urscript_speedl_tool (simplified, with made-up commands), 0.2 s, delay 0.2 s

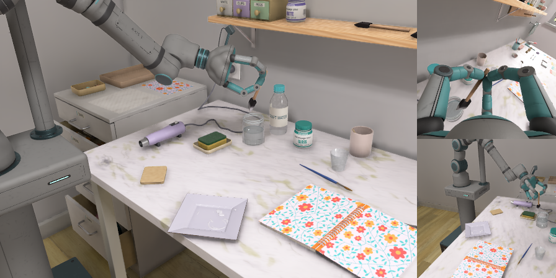R 150 367 1163, 95 30 -13, -21 23 -95, 6, tips 0 -17 160, 10 7 159, -7 6 160. Camera 620, -2 43 90, 100 5 0

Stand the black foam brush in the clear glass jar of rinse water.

speedl(in_tool([-0.011, -0.037, 0.009, 0.07, 0.05, -0.09]), a=5)
rq_move(255)
set_thumb([0.000, 0.000, 0.000])
set_index([0.000, 0.000, 0.000])
set_middle([0.000, 0.000, 0.000])
